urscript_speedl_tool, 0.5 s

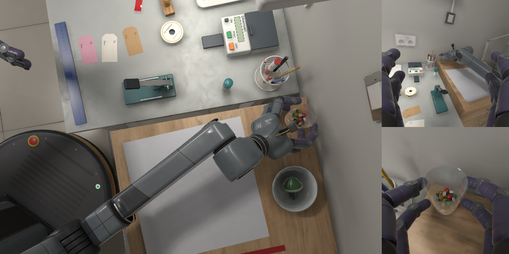R 296 1006 101, 70 57 42, 51 0 -86, 58, tips 22 -39 176, 22 38 176, -22 38 176, -22 -38 176. L -301 733 269, 97 7 -22, -20 -18 -96, 151, tips 22 88 176, 22 -88 176, -22 -88 176, -22 88 176. Camera 1064, 1 100 8, 100 -1 0

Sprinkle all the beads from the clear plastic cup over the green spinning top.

speedl(in_tool([0.000, 0.001, -0.003, 0.00, 0.00, 0.00]), a=5) # right
rq_move(193) # right
set_thumb([0.000, 0.018, -0.004]) # right
set_index([0.000, -0.026, -0.005]) # right
set_middle([0.000, -0.026, -0.005]) # right
set_ring([0.000, 0.025, -0.005]) # right
speedl(in_tool([0.000, 0.000, 0.000, 0.00, 0.00, 0.00]), a=5) # left
rq_move(0) # left
set_thumb([0.000, 0.000, 0.000]) # left
set_index([0.000, 0.000, 0.000]) # left
set_middle([0.000, 0.000, 0.000]) # left
set_ring([0.000, 0.000, 0.000]) # left
